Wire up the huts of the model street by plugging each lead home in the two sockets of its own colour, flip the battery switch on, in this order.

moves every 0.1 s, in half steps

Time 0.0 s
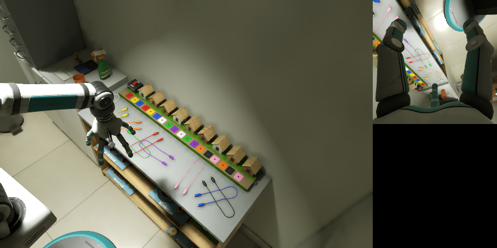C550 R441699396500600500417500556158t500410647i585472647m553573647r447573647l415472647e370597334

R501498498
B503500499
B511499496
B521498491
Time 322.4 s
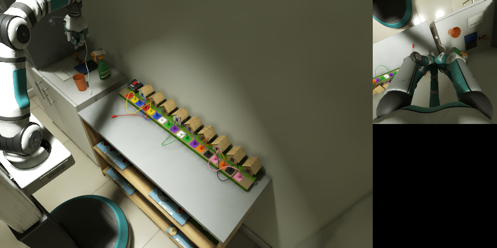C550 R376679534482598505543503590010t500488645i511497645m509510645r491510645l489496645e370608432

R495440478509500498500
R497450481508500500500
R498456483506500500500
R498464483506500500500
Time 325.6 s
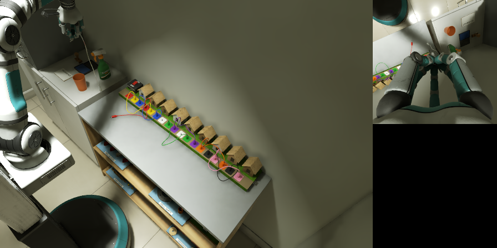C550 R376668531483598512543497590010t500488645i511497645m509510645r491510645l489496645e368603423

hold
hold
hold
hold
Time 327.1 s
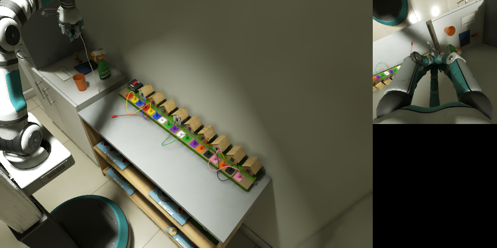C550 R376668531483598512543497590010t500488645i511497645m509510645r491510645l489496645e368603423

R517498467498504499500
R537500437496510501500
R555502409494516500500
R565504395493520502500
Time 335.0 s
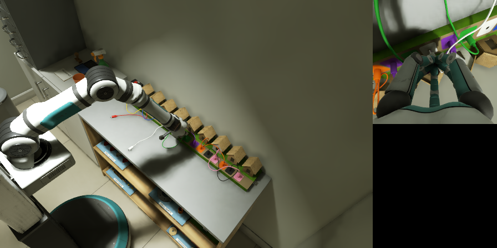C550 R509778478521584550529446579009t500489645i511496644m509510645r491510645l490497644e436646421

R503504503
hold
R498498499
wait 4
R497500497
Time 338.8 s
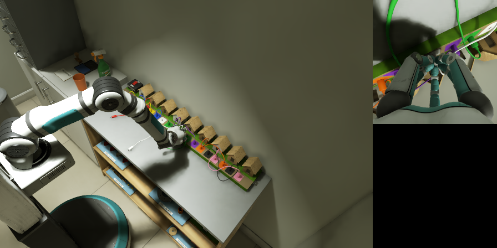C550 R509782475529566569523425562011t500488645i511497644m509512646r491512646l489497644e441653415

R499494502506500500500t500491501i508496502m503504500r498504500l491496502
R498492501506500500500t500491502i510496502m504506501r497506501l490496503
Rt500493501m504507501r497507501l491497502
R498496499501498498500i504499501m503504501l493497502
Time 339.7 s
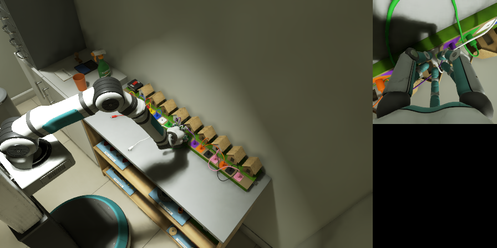C550 R508781475530563571522423559028t500478647i521493647m513518646r487518646l479493646e441653415

R487478480499502502500
R471454459500504508500l496500502
R452434448507504522500
R437426450511500538500l502501500
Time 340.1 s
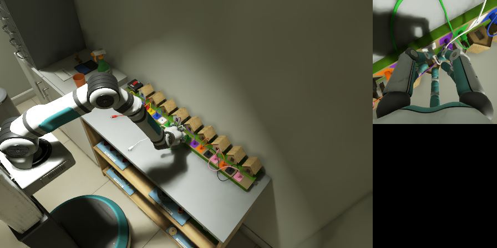C550 R503773468527564572529424558028t500478647i521493647m513518646r487518646l475492648e438644410

R433432464510494550500l504501499
R436446475506488557500
R440460484493486558500
R444466492481482557500
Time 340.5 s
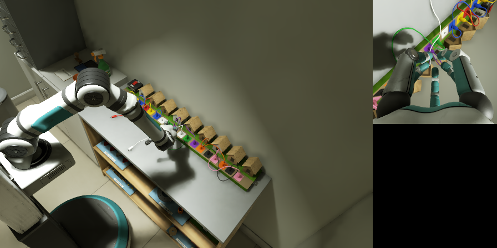C550 R489762463498567574553438558028t500478647i521493647m513518646r487518646l478493647e434635404

R447472498467480553500
R446478500454480550500
R447482505437480542500
R448486509426480530500
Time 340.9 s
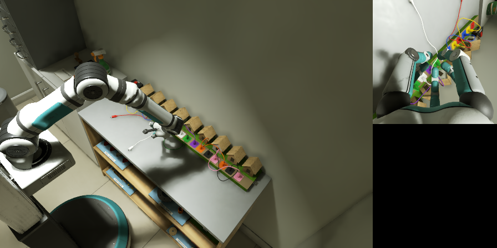C550 R477757462463580548559480579028t500478647i521493647m513518646r487518646l479493647e432634411

R447492513415482517500
R445500514406484504500
R444508516407486492500
R446520515413486484500
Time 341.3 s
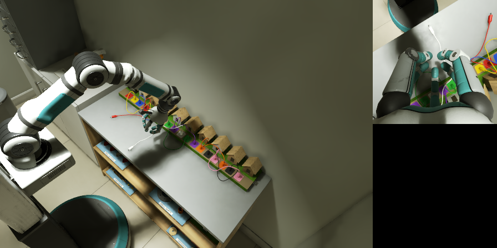C550 R466757463456589488550536579028t500478647i521493647m513518646r487518646l479493647e426637429

R454530509432488482500
R464538503457490489500
R476530496479494494500
hold
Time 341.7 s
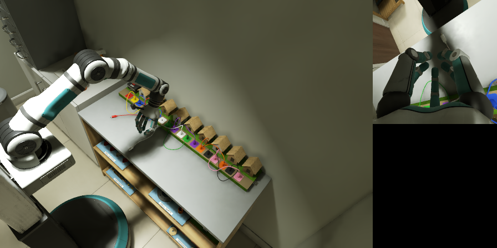C550 R459764464466582454549557566028t500478647i521493647m513518646r487518646l479493647e422645442

hold
hold
R495506497
R465536485499502502500
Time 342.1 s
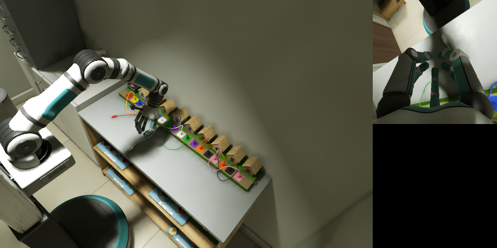C550 R458765463466582454549557566028t500478647i521493647m513518646r487518646l479493647e422645442

R437568473499504502500
R433580472502504501500
R446572478502504501500
R461562484
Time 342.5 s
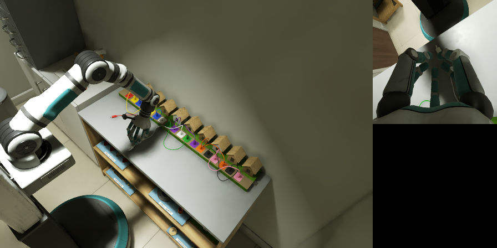C550 R446780458464582455550558564028t500478647i521493647m513518646r487518646l479493647e422648444

R474552489
R486540492502502501500
R493528494
R499516498
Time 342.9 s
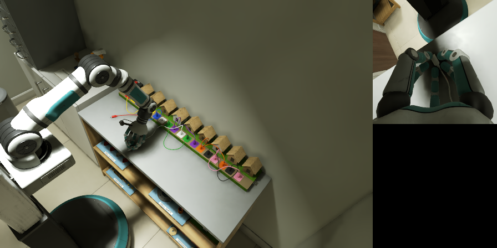C550 R442789457463582455551558564028t500478647i521493647m513518646r487518646l479493647e423653446

R500508500
Rm500501501
Rm500503502r500503502
Rr500504502
Rm500505503r500505503
Rt500502500i498501500m499503502r501503502l502501500
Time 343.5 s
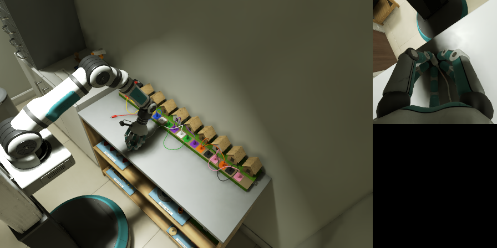C550 R442790457463582456551557564024t500478647i521493647m512515646r487514646l479493647e423654446

Rt500505500i495502500m497499501r503500501l505502500
Ri495502500m497498501r504499501l505502500
Rt500505500i494502500m497498501r504498501l506502500
Rt500505500i495501500m497498501r503498501l505501500
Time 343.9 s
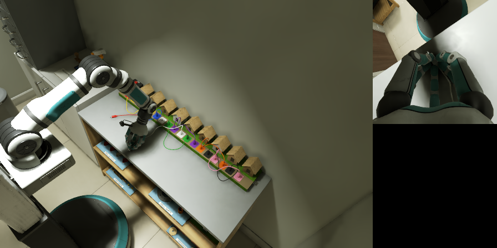C550 R442791457463582456551557564014t500484647i515495647m510511646r491511646l484495647e423654446

Rt500503498i495501497m497498498r502499498l505501497
Rt500504498i494502496m496496497r503497497l506502496
R499498496t500501500i499500500m499501500r501500500l501500500
Rm499501501
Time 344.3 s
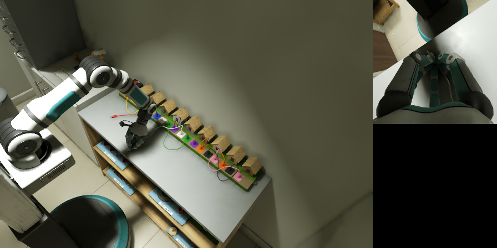C550 R442791457463582456551558564011t500487646i512496646m509510646r491511646l488496646e423654446

Rt500498501i501500501m499501500r501502501l499500501
Rt500503498i495502497m495495497r504496497l505502497
Rt500504498i494502497l506502497
Rt500500501i501500501m499500501r501500501l499500501
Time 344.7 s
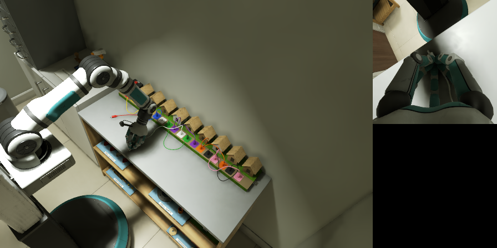C550 R442791457463582456551558564009t500488645i510496645m508509646r491510646l489496645e423654446

Rr501501501
Rt500499501m500502501r502501501
Rm499501500
hold
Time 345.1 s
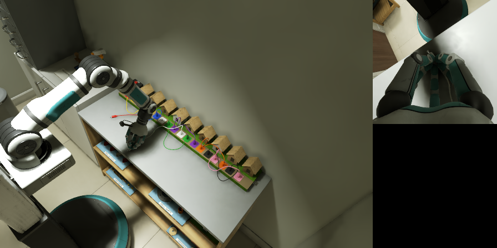C550 R442790457463582456551558564011t500486647i512496647m509511647r491511647l487496647e423654446

hold
R499490498r503501500
R499478498m498501499
R500460500502496494500r503500499
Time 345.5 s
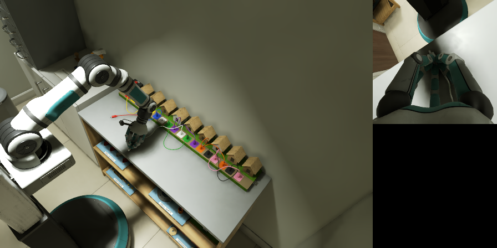C550 R442788457464582456551557564012t500486647i513496647m509512647r492512648l487496647e423652446

R502446501503490488500
R502440507506474470500
R505444512508456454500
R513456520516448448500m497500499
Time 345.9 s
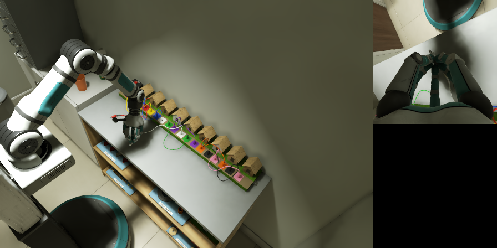C550 R444776459496589455546541578012t500486647i513496647m509512647r492512647l487496647e412637445

R523468525523446450500
R531476531533452459500m497499499r502499499
R540480537541458471500r502499498
R549486544548472482500
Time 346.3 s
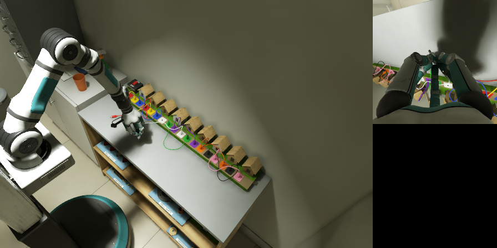C550 R452772467531594484524508597012t500486647i513496647m508511647r492511647l487496647e402624440

R557490552556490492500m497499499r503499498
R556492554558506501500m497499499
R550496546550516507500r503499499
R545500541541520509500
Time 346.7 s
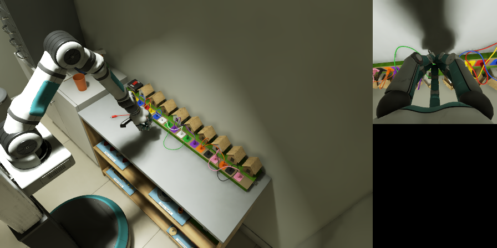C550 R463771479531593518530473591011t500486647i513496647m508511647r492511646l487496647e407623434

R544500538535518507500
R535500532526512505500
R526502526517508505500m496499499
R523502523515506506500
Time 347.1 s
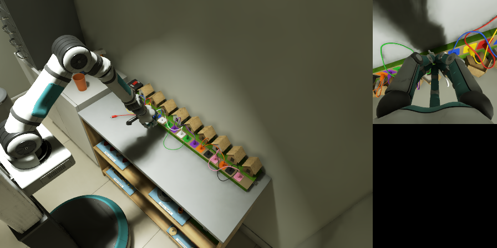C550 R470772487530590532538458582011t500486647i513496647m508511647r492511646l487496647e412626433

R522504520513506505500
R523502523513506505500
R523502523514506504500r504499499
R523504523515506504500
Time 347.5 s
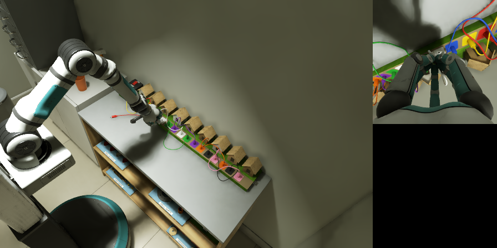C550 R474773492528588539544452576011t500486647i513496647m508511647r492511647l487496647e416630434

R524506525514504504500
R529518532512502501500
R532524537509500498500m497500498
R520518526
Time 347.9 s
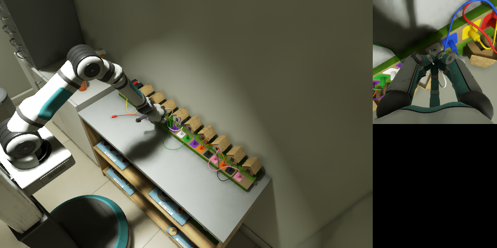C550 R480777500528585545545447572011t500486647i513496647m508511647r492511647l487496647e420637436

R506504508502500499500
hold
hold
hold
hold
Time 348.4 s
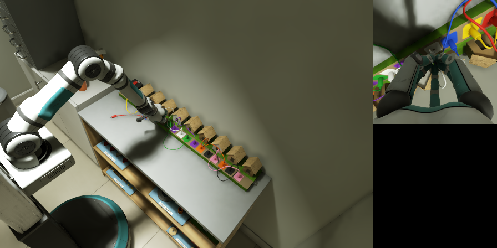C550 R481777500528584546545446571011t500486647i513496647m508511646r492511647l487496647e421638437

R500500508499498496500
R498500516496496493500
R498502516
R499502512m496499500
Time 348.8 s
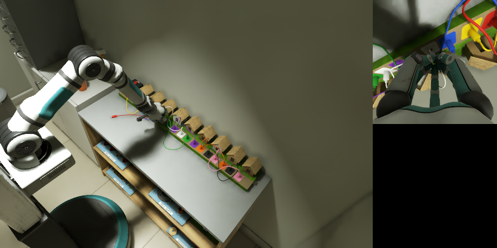C550 R480778503530584545542446573011t500486647i513496647m508511646r492511647l487496647e420639439

R502502507
R503502503502500499500
R498504499507500498500
R497502495512500493500
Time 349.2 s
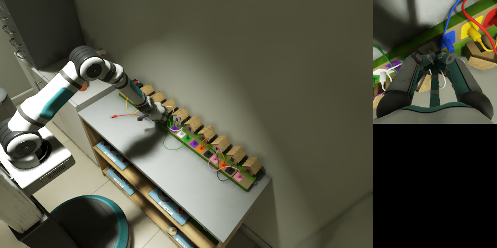C550 R481779504530583546541445572011t500486647i513496647m507511647r492511647l487496647e420640439

R498502491515500489500m497499498
R499500489515500489500
R497502489520500487500
R495504488527500484500
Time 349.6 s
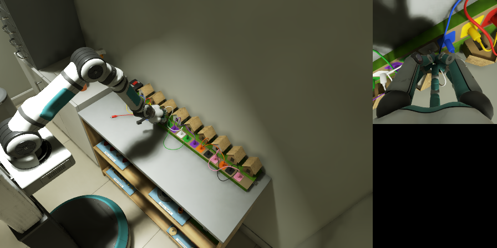C550 R481779503537574556536433565010t500486647i513496647m507511647r493511647l487496647e422641439

R495506486527500482500
R493508486525500484500
R491508487m498498499
R490508489500500500500
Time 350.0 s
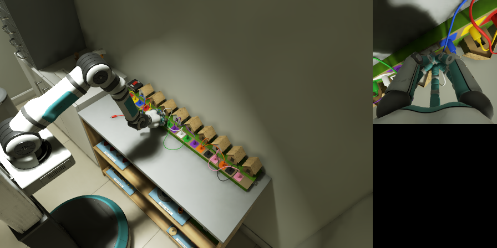C550 R480780501544560567529420553011t500486647i513496647m507512647r493511647l487496647e425646438

R493504494m498497498r502498498
R497502497497500503500
Rm498496497
Rr503497498
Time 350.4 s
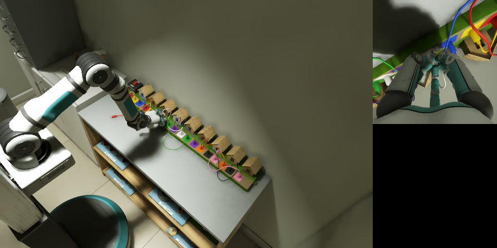C550 R479780500544562565530421554012t500486647i513496647m508512647r492512647l487496647e425645438

hold
Rm498496498r503497498
R496504499497500503500m498495498
R494506498493500504500
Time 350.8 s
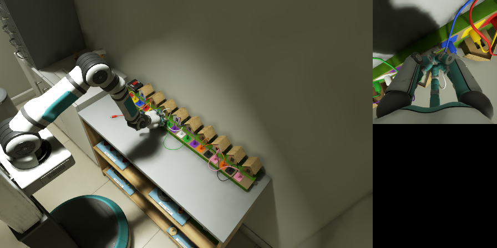C550 R479781500543562565530422555012t500486647i513496647m508512647r492511646l487496647e425645438

R494510498492498506500m497495498
R497512497492498506500
R497516497492500506500m496494497
R497518497r503494498
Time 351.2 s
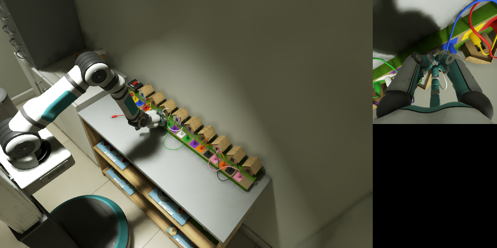C550 R479781500541566563532425558015t500486647i513496647m509514648r491514647l487496647e425645439

Rm496492496
R498516499m496490495r504492497
Rr505490496
Rm493493495r507490494
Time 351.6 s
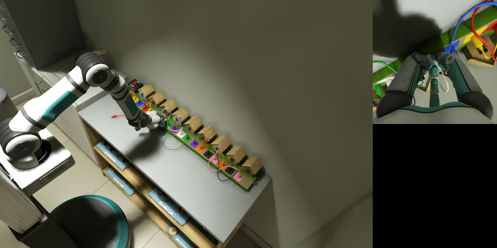C550 R479784500541567562533426559012t500487647i513495647m511509647r489510648l487496647e425646439

hold
Rr508495495
Rm492496496
Rt500498501m492497496r508497496
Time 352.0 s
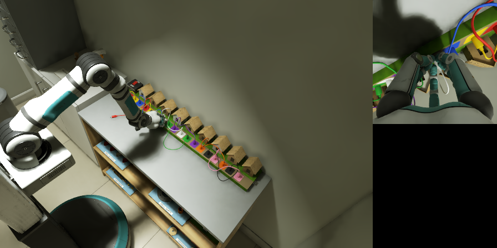C550 R479784500541567562533426559011t500487646i513495647m511508647r489509647l487495647e425646439

R498498499t500494501i504500500m494501496r506501496l496499500
Rt500489500i507498499m496505496r504505495l493498499
R498496499t500487501i508498500m497507497r503507496l493498500
Rt500486501m497508498r504508497
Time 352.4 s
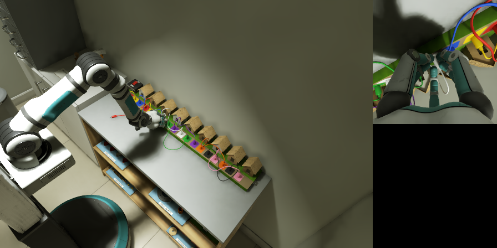C550 R479783500541568562533426559018t500483644i519493646m511512644r488513644l481494646e425646439

Rt500487503m497508499r504507499
Rt500488503i501500500m497507500r504506500
Rt500488505m497506501l499500500
R499504498500500500500m499503501r502502501
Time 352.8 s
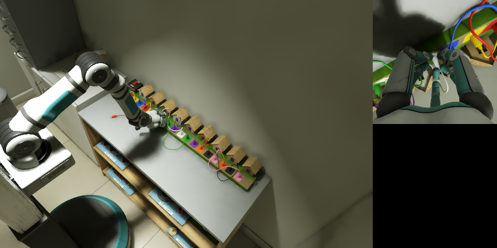C550 R479783500541567562533426559026t500479643i521493647m509519644r490519644l480493647e425645439

Rm500502502r501502502
R501498498502500499500t500489506r500501502
R500492500505500497500t500488506m501501502
R500492500507500496500t500489506m502500502r499500502
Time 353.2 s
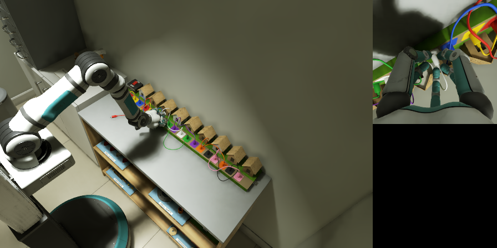C550 R479781501542565563532424557031t500475647i521493647m510521646r490520646l479493647e425645439

R501496498507500496500m503498501r498499501
R501498498t500494503m502497500r497498501
Rt500496502r498498500
Rt500497502m501499500
Rt500498501
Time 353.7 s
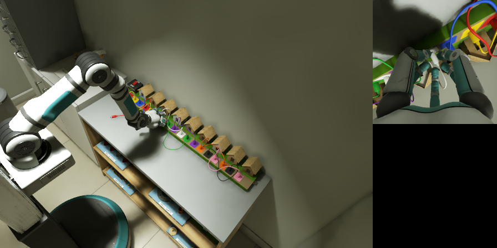C550 R479781501543563565531423555031t500474649i521493647m513518646r487518647l479493647e425645439

Rt500499501
R502502501503500503500t500499500
R503502503505500505500t500500499
hold
R500500500501500502500t500499500
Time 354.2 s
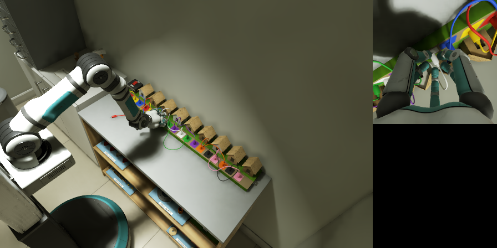C550 R479781501541563566533422554030t500476647i521493647m513518646r487518647l479493647e426646438

R498498499502500501500t500500501
Rt500501500
hold
Rt500503499i498501500m499499500r501498500l502501500
Rt500507499i495502500m497496500r503495500l505502500
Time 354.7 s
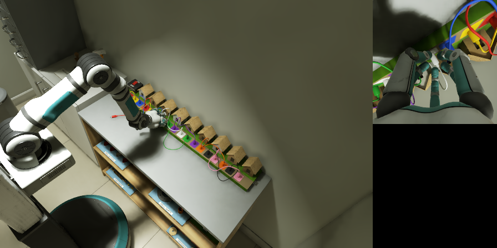C550 R479781501541563566533422553029t500477647i520493647m513518647r487518647l480493647e426646438

hold
Rt500506500i495502500m497496500r503495500l505502500
Rt500505500i495501500m497496500r503496500l505501500
Rt500502499i496501498m498497499r503496498l504501498
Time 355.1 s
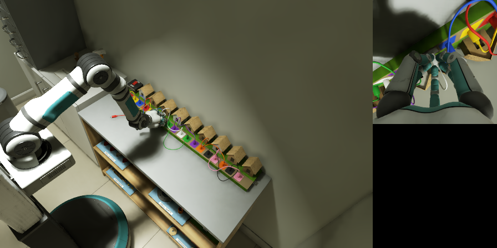C550 R479781501541563566533422553016t500485647i515495647m510514647r490513648l485495647e426646438

Rt500505497i493502496m496494496r505493495l507502496
Rt500501500i499500500m498498500r502498499l501500500
Rl499500501
hold
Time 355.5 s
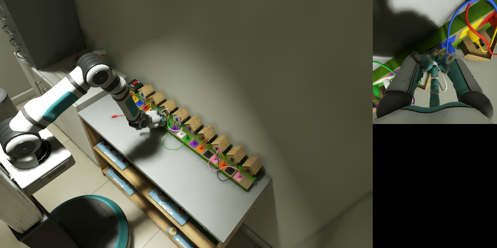C550 R479781501541563566533422553013t500487646i512496646m509511647r490511647l488496646e426646438

R501500498r503499500
Rm497499499
Rr503498499
Rm497498499
